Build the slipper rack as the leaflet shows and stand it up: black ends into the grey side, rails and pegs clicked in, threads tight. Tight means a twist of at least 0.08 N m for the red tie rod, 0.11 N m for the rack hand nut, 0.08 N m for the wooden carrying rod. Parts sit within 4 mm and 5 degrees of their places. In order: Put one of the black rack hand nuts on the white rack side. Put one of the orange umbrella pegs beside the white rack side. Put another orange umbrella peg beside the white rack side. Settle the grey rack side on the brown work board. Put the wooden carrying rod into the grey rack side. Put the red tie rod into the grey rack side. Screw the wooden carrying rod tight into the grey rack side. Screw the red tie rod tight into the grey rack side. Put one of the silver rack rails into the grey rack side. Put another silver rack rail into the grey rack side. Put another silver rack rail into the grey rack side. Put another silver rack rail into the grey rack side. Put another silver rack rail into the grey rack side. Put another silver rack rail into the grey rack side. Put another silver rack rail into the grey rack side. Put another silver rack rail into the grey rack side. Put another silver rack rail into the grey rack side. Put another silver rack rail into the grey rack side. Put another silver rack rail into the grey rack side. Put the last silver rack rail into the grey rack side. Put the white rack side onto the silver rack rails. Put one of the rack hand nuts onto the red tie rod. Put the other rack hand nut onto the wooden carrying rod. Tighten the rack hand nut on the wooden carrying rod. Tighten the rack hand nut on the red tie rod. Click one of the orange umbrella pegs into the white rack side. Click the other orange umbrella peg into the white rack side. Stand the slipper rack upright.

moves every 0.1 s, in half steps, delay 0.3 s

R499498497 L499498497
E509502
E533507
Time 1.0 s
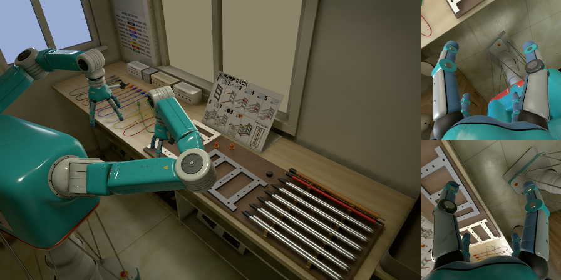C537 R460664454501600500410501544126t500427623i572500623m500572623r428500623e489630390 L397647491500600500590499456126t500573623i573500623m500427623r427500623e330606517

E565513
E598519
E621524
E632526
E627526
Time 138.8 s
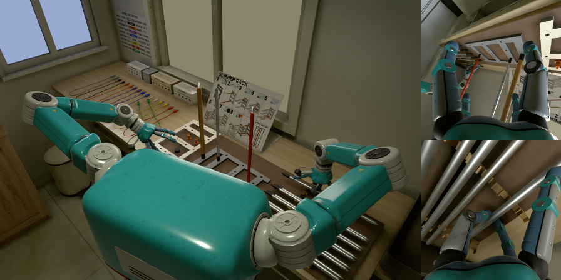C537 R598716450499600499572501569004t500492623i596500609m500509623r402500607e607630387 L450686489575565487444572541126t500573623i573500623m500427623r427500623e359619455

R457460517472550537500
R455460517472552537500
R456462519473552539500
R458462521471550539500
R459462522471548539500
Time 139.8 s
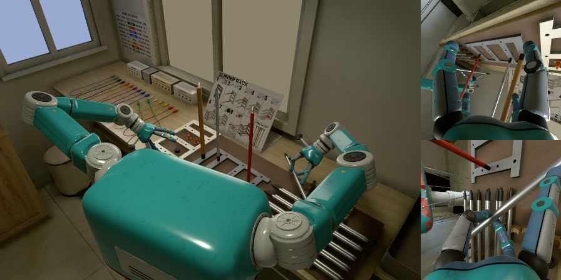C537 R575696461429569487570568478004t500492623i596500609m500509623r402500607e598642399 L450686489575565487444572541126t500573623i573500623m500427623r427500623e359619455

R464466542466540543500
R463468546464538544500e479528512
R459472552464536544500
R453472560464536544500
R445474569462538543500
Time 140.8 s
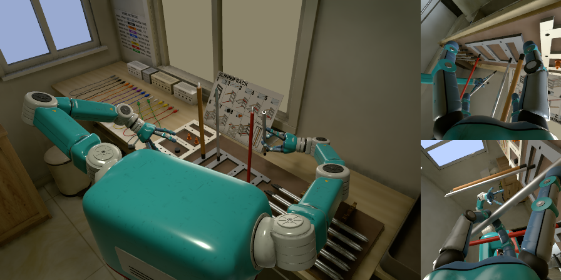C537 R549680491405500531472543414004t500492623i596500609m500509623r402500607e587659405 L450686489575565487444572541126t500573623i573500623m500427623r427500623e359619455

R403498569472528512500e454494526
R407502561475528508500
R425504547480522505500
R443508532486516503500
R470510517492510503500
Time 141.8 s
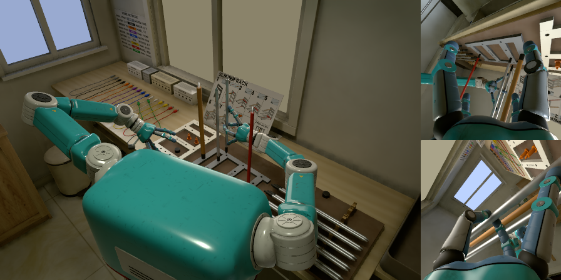C537 R514682519425500566434500425004t500492623i596500609m500509623r402500607e567663415 L450686489575565487444572541126t500573623i573500623m500427623r427500623e359619455

hold
hold
hold
R498502501
R501508502
R501510502
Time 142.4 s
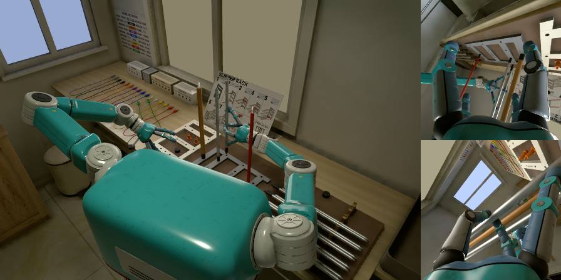C537 R514683519425500566434500425004t500492623i596500609m500509623r402500607e566663415 L450686489575565487444572541126t500573623i573500623m500427623r427500623e359619455

R500506500
R499506498
R499506498
R497508499
R497508499
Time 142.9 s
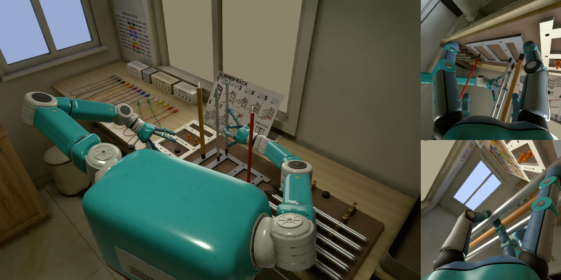C537 R514685520425500566434500425004t500492623i596500609m500509623r402500607e564664416 L450686489575565487444572541126t500573623i573500623m500427623r427500623e359619455

hold
hold
hold
R499504498
R499510496
R499512496
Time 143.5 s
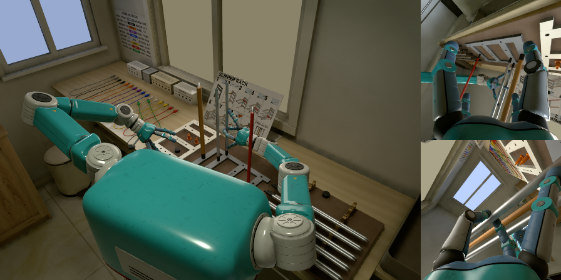C537 R514687520425500566434500425004t500492623i596500609m500509623r402500607e562666416 L450686489575565487444572541126t500573623i573500623m500427623r427500623e359619455

R499516498
R497520499497500499500
R499524498t500527479m500464466
hold
Rt500521485i497500503m500471476r504500503
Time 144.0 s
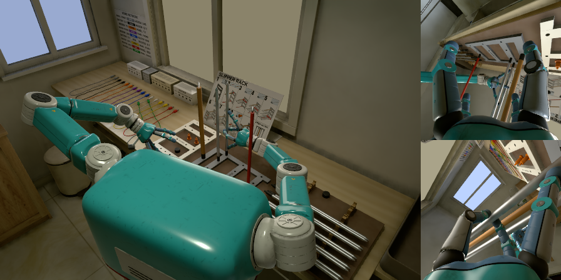C537 R514688520425499566434500425004t500491623i596500609m500509623r402500607e560667416 L450686489575565487444572541126t500573623i573500623m500427623r427500623e359619455

R501516496t500508496i498500501m500489494r502500501
R501508496t500499500i501500500m500501500r500500501
R501502496t500498500m500502500
R501496496t500497499i501500499m500502499
R511492488503500501500t500497499i501500499m500503499r500500499
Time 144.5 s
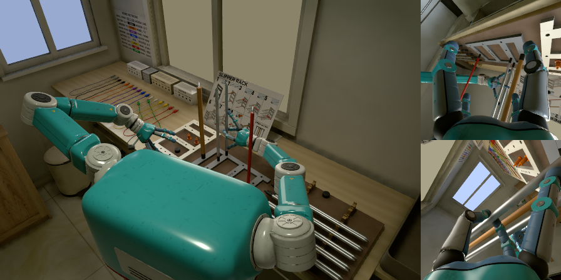C537 R514688520425500566434500425005t500491623i596500609m500509623r402500607e559666416 L450686489575565487444572541126t500573623i573500623m500427623r427500623e359619455

R527494474506498498500t500494499m500506499r501500501
R547498459511490490500t500494500r501500501
R560502448519482481500t500497500m500504500
R571508436530472469500
R579510429537464460500r501500501
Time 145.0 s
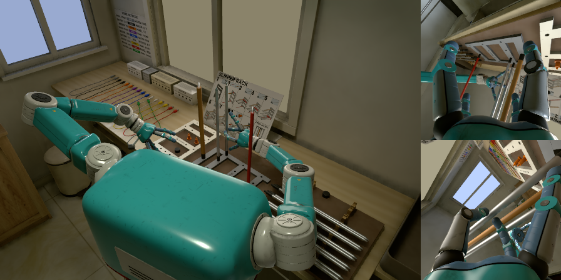C537 R517689517424500565435502424014t500486623i596500608m500513623r402500607e567667414 L450686489575565487444572541126t500573623i573500623m500427623r427500623e359619455

R580508426540460455500e541470484
R577508423541458454500e536466488
R573508422540456455500
R563508426537456454500t500497500m500503500
R558508429535454454500
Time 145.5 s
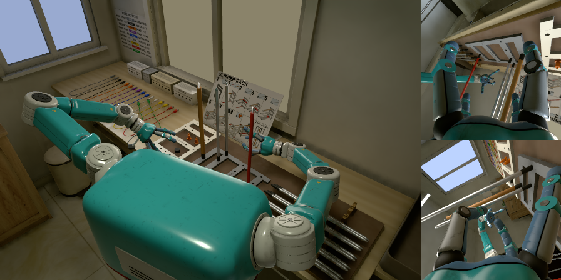C537 R536691500411510544463541417021t500483623i596500608m500517623r403500608e583663407 L450686489575565487444572541126t500573623i573500623m500427623r427500623e359619455

R550508430534452457500m500503500
R544510432533452459500
R541510435531452460500
R538512438530452458500
R537512441528452459500
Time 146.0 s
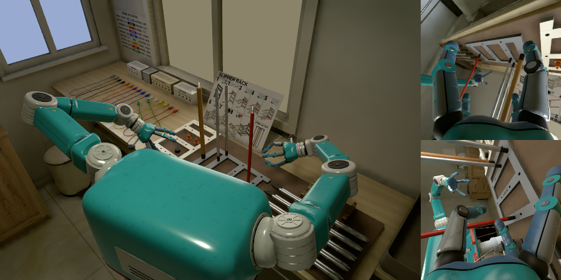C537 R554696479409539514521573434026t500480623i596500608m500520623r403500608e592653403 L450686489575565487444572541126t500573623i573500623m500427623r427500623e359619455

R536512443527450461500
R534512446527448461500
R535514448527448461500e520450478
R534514450527450461500e518448473
R534516452525450462500e517452469
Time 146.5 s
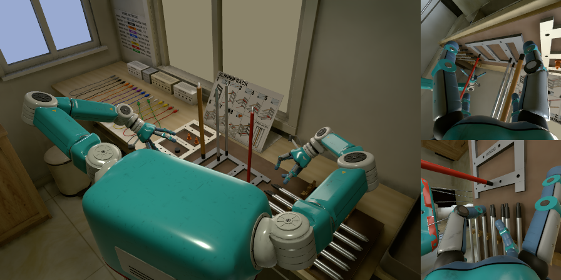C537 R566701462429570492570568477027t500480623i596500608m500520623r403500608e599641398 L450686489575565487444572541126t500573623i573500623m500427623r427500623e359619455

R534516452525448462500
R535516454525448462500
R533516455525448462500
R530516458522454465500
R526514464519460470500
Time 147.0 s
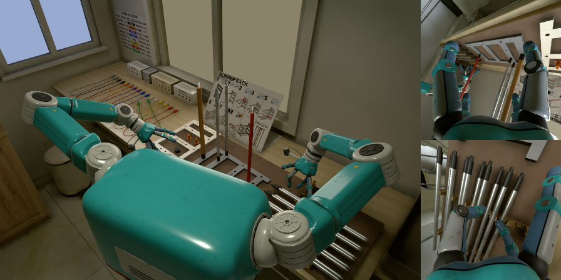C537 R577707448466593487588536531027t500480623i596500608m500520623r403500608e604628390 L450686489575565487444572541126t500573623i573500623m500427623r427500623e359619455

R518508477513472481500
R510504486507484489500
hold
R501498497
R499498498500500500500
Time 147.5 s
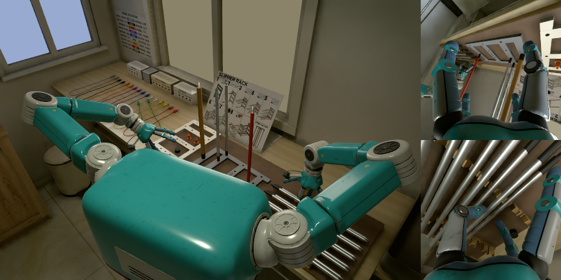C537 R585711438498600499573503568027t500480623i596500608m500520623r403500608e608621382 L450686489575565487444572541126t500573623i573500623m500427623r427500623e359619455

R499498498
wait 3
R499506498e496498506
R499516496
R499526496
R501534496
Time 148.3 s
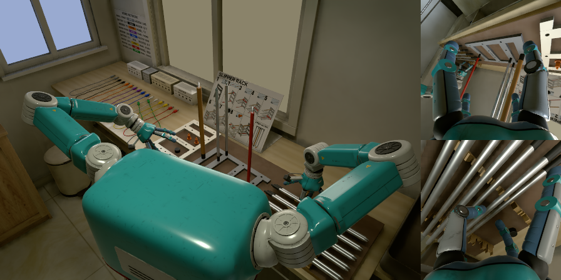C537 R586712438500600500571500570027t500480623i596500608m500520623r403500608e608620381 L450686489575565487444572541126t500573623i573500623m500427623r427500623e359619455

R501530497
R500518500t500504500m500496500
R497508499
Rt500505500m500496500
R499500498t500505500m500495500
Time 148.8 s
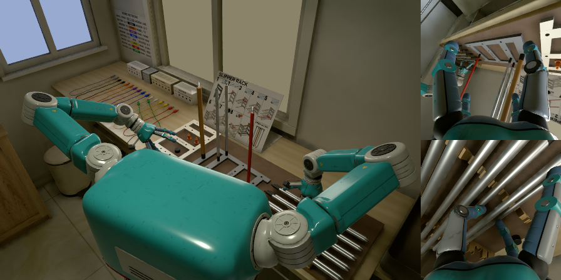C537 R586719437500600500571500570027t500480623i596500608m500520623r403500608e607624384 L450686489575565487444572541126t500573623i573500623m500427623r427500623e359619455

Rt500504500m500495500
Rt500504500m500495500
Rt500505500m500495500
Rm500495500
Rt500501500m500495500
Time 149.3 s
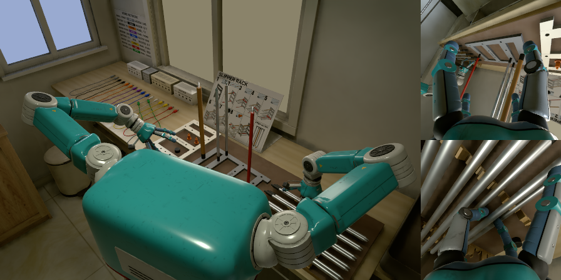C537 R586721437500600500571500570015t500486623i597500608m500515623r403500607e607625384 L450686489575565487444572541126t500573623i573500623m500427623r427500623e359619455

Rt500505497i499500501m500493496r501500501
Rt500516490i495500504m500478485r505500504
Rt500525482m500468472
R499496498t500527479m500465467
R499488498t500526480m500465468
R500478500
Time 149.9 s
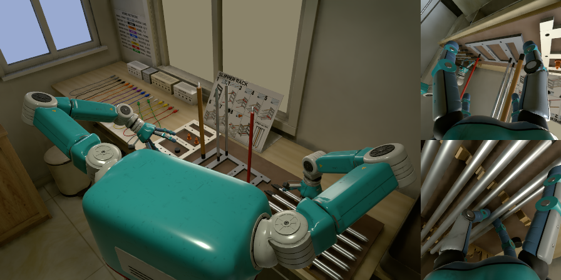C537 R586721437500600500571500570006t500490623i597500608m500510623r403500608e607625384 L450686489575565487444572541126t500573623i573500623m500427623r427500623e359619455

R500468500
R500464500
R499468498
R499474498
R500484500
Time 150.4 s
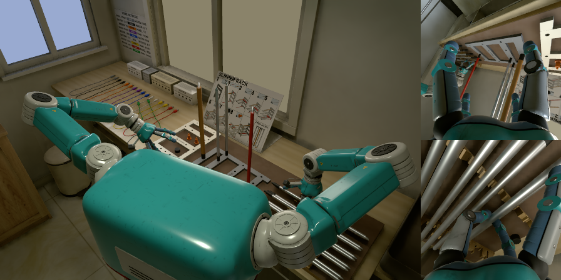C537 R586717437500600500571500570004t500492622i598500607m500509622r402500607e608623383 L450686489575565487444572541126t500573623i573500623m500427623r427500623e359619455

hold
hold
hold
R482488504498520507500
R465480510496542514500
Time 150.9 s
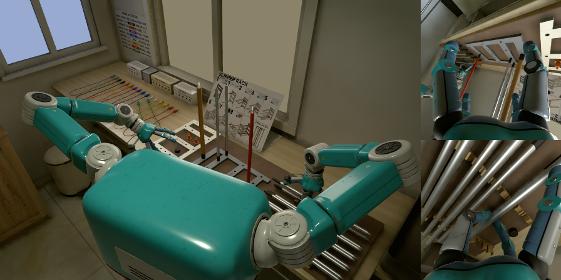C537 R586712437500600500571500570004t500492622i598500607m500509622r402500607e608620381 L450686489575565487444572541126t500573623i573500623m500427623r427500623e359619455

R453474516496558518500e492490509
R445470519494568525500e492492509
R439470521493574530500e496496506
R438472521494576532500
R436472524492576532500
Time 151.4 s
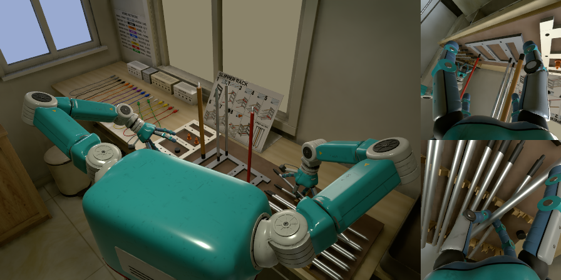C537 R577708440488599499590512542004t500492622i598500607m500509622r402500607e607619382 L450686489575565487444572541126t500573623i573500623m500427623r427500623e359619455

R438476523493574534500
R438476521491572537500
R437474519490572537500e499496498
R434474518490570539500e497490499
R432472517491566541500
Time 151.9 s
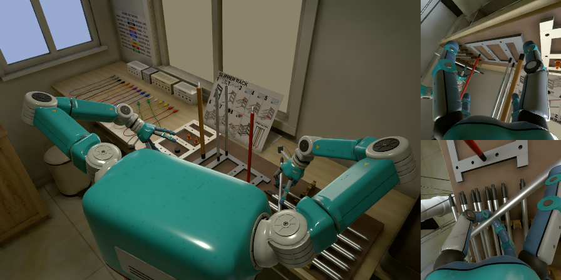C537 R560701447460591511587541473004t500492622i598500607m500509622r402500607e607619383 L450686489575565487444572541126t500573623i573500623m500427623r427500623e359619455

R428470512488564544500
R422468507488562546500 L499498498
R416464501487558549500
R408462497488554553500
R405466501489552554500
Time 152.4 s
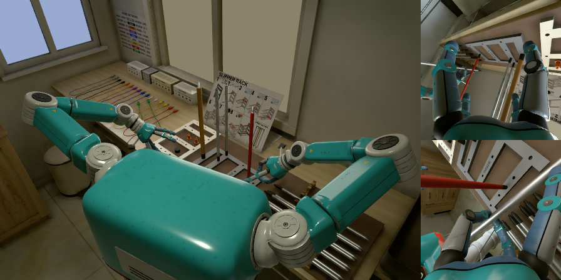C537 R540694452441574534532560426004t500492622i598500607m500509622r402500607e606617383 L450686489575565487444572541126t500573623i573500623m500427623r427500623e359619455

R401468506488550557500
R399472520490548558500
R400474536494546557500
R407478557498542556500
R420482576501538552500
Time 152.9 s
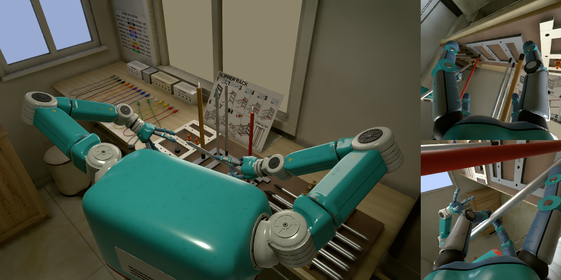C537 R514685453434547559463547420004t500492622i598500607m500509622r402500607e601617390 L450686489575565487444572541126t500573623i573500623m500427623r427500623e359619455

R440484590503534547500
R461484602508532542500e445600536
R481486606510528537500e446582527
R496490601508522529500e453570516
R502498582507516521500e461560509
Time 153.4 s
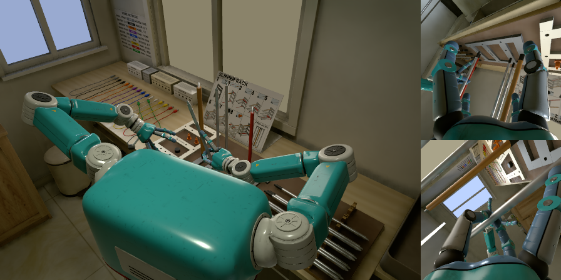C537 R493680474444517581420516442004t500492622i598500607m500509622r402500607e588643407 L450686489575565487444572541126t500573623i573500623m500427623r427500623e359619455

R507504557506512513500e470544504
R505508532504506507500e482528502
R501508510e493518498
R500506500e497510499
R499502498
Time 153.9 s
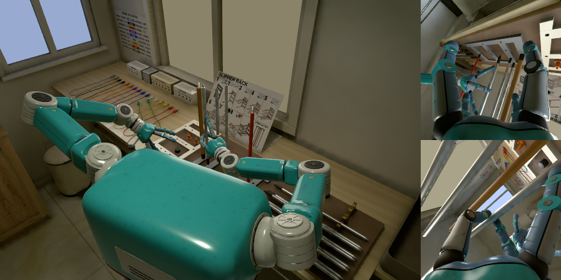C537 R492679496456501590410500456004t500492622i598500607m500509622r402500607e576661412 L450686489575565487444572541126t500573623i573500623m500427623r427500623e359619455

hold
hold
R499498498
hold
hold
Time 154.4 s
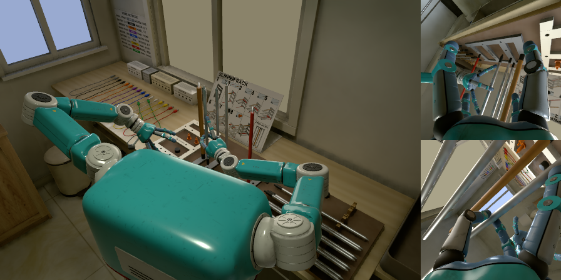C537 R492681496456500590410500456004t500492622i598500607m500509622r402500607e575664412 L450686489575565487444572541126t500573623i573500623m500427623r427500623e359619455

hold
R497504503
R494512506
R494514506
R498514505
R499512503
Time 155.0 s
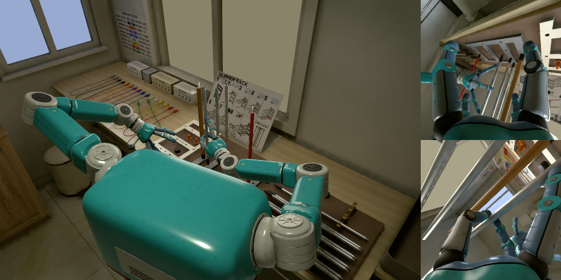C537 R492681497456500590410500456004t500492622i598500607m500509622r402500607e574664412 L450686489575565487444572541126t500573623i573500623m500427623r427500623e359619455

R499512498
R499510498
R499508498
R499508498
R499508498t500524481m500465467
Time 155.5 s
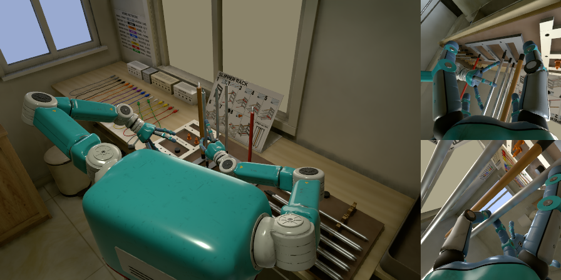C537 R491686498456500590410500456004t500492622i598500607m500509622r402500607e572668411 L450686489575565487444572541126t500573623i573500623m500427623r427500623e359619455

hold
hold
hold
R499504498
R499510498
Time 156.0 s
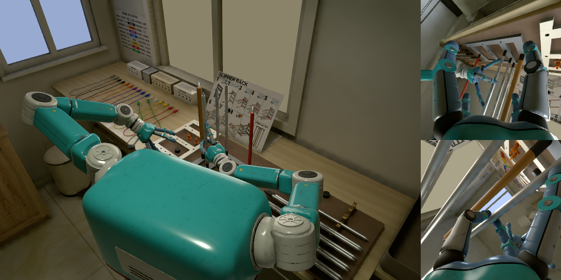C537 R491688498456500590410500456004t500492622i598500607m500509622r402500607e572670410 L450686489575565487444572541126t500573623i573500623m500427623r427500623e359619455

R499512498
R500516500
R500520500
R500524500
Rt500525480m500466468
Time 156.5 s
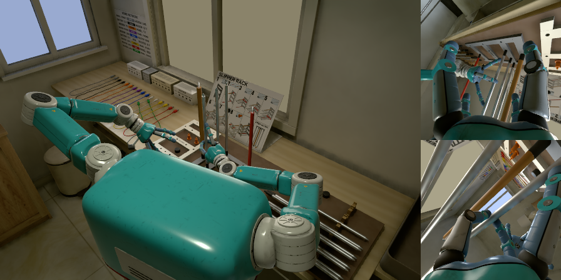C537 R491689498456499590410500456004t500492622i597500607m500509622r402500606e571671410 L450686489575565487444572541126t500573623i573500623m500427623r427500623e359619455

Rt500520486i496500503m500472478r504500503
R499516498t500507496i499500501m500489494r502500501
R499510498t500499500i501500500m500501500r500500501
R499502498t500498500m500502500
R501496496t500497499m500503499
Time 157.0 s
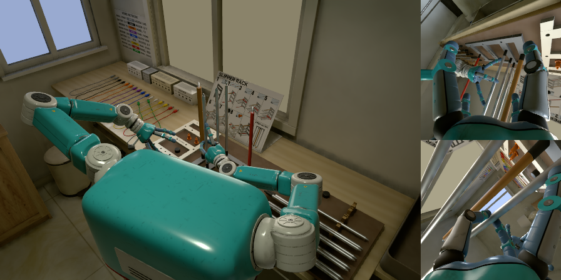C537 R491690498456500590410500456004t500492622i597500607m500509622r402500606e571671410 L450686489575565487444572541126t500573623i573500623m500427623r427500623e359619455

R507490483t500496499i499500501m500503499e513494495
R514492468501502504500t500494500i498500502m500505500r502500502e524496490
R524492445498506511500t500495500m500505500r502500502
R530492426494508519500t500497501m500504501
R537488411493510528500i499500501
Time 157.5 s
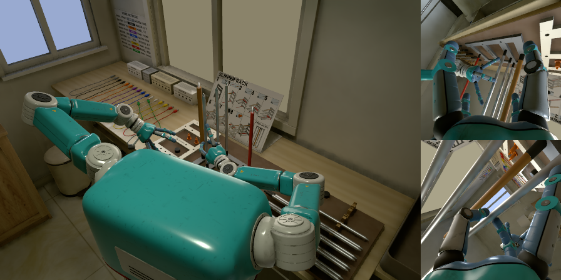C537 R492689496456500590410500456013t500487622i598500607m500513622r402500606e573671410 L450686489575565487444572541126t500573623i573500623m500427623r427500623e359619455

R544486400490514537500e550544436
R554484397487518542500e548544429
R562488403484520546500e548542423
R573496418476520548500
R586504435469522551500t500497500m500503500
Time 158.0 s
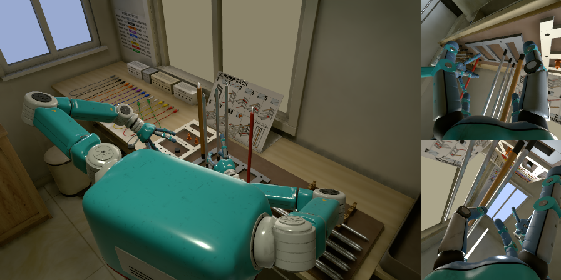C537 R503687473466498594410473467021t500483623i597500608m500517623r403500608e586678398 L450686489575565487444572541126t500573623i573500623m500427623r427500623e359619455

R593516458464524550500e544506426
R598526477460526550500t500497500m500503500e544488436
R597532492457528546500e541476448
R592536498455528543500e538466462
R588536498454530539500
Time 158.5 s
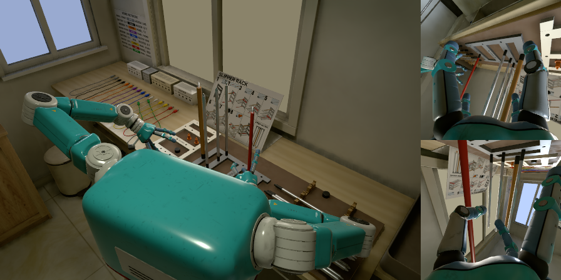C537 R526690455485515598429430500025t500480623i597500608m500519623r403500608e599685377 L450686489575565487444572541126t500573623i573500623m500427623r427500623e359619455

R583532495455532534500
R578528493454534533500
R575526489454536533500
R569522487455538530500
R565522486457542527500e511466507
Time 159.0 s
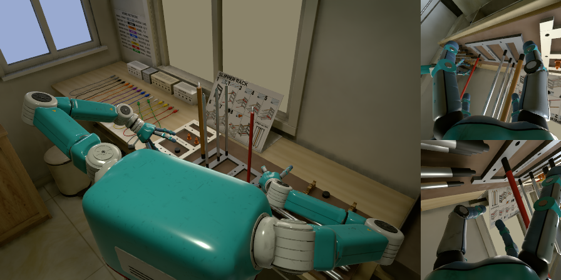C537 R551700454500552585466420549028t500479623i596500608m500521623r403500608e609676366 L450686489575565487444572541126t500573623i573500623m500427623r427500623e359619455

R562520483456544526500
R559520482456544526500
R557520481457544523500
R554520479459546522500
R552520478458548521500
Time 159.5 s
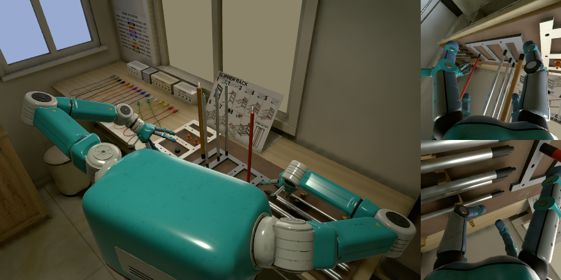C537 R570707450509584554512445583028t500479623i596500608m500521623r403500608e613667366 L450686489575565487444572541126t500573623i573500623m500427623r427500623e359619455

R551522476458548521500
R543520479464544519500
R537516483471536514500
R523510488480524509500
R512506492489514504500
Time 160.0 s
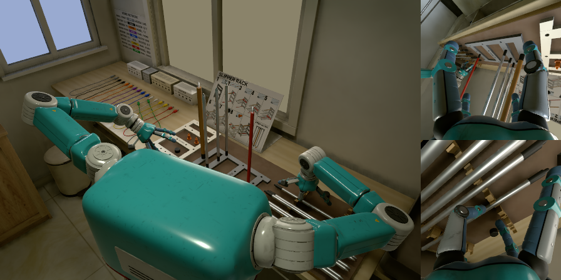C537 R585714444505599514558486580028t500479623i596500608m500521623r403500608e612665370 L450686489575565487444572541126t500573623i573500623m500427623r427500623e359619455

R505502496494506500500
R501498497498502501500
hold
hold
hold
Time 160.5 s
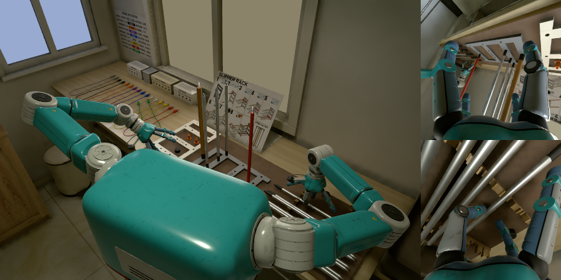C537 R590716441500600500571500570028t500479623i596500608m500521623r403500608e611665372 L450686489575565487444572541126t500573623i573500623m500427623r427500623e359619455

hold
hold
R500506500
R501516502
R501526502500498500500
R500532500
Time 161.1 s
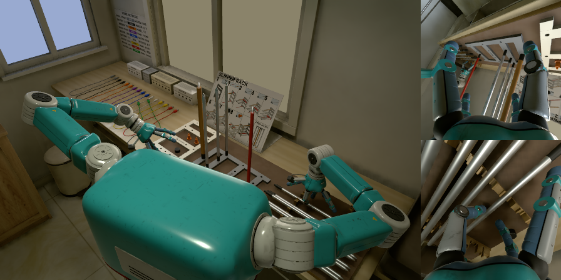C537 R590717441500600500571500570028t500479623i596500608m500521623r403500608e611665372 L450686489575565487444572541126t500573623i573500623m500427623r427500623e359619455

R499528498
R497518499t500504500m500495500
R500508500t500505500
Rt500505500m500495500
Rt500505500m500494500r501500501
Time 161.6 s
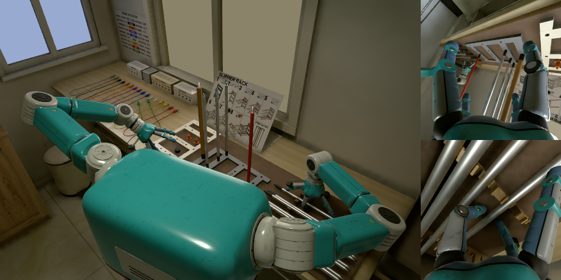C537 R590724442500600500571500571028t500479623i596500608m500521623r403500608e610669372 L450686489575565487444572541126t500573623i573500623m500427623r427500623e359619455

Rt500505500m500494500
Rt500505500m500494500
Rt500505500m500494500
Rm500494500
Rt500502499m500497498
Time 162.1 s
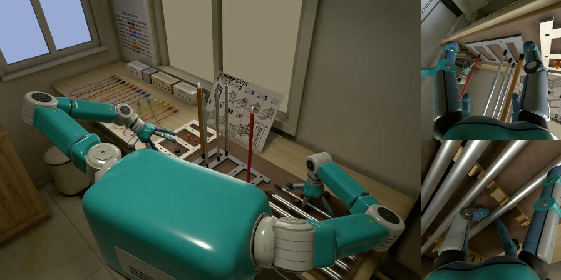C537 R590725442500600500571500571012t500487623i597500608m500513624r402500607e610669372 L450686489575565487444572541126t500573623i573500623m500427623r427500623e359619455

Rt500512493i498500502m500483489r503500502
Rt500521484i495500504m500470475r505500504
Rt500527479i494500505m500464466
R499496498
R499486498i495500504m500465468
